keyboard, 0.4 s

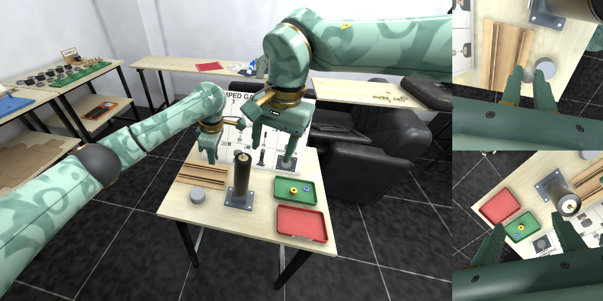R 102 278 304, 1 100 -1, -81 1 58, 66. L -43 423 422, -1 100 -1, -22 -1 -98, 17. Base. Head 9 43. Camera 1361, 0 68 74, 100 0 0

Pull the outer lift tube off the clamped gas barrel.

R> a38 f33 w48 e13 L> a43 f77 w24 x17
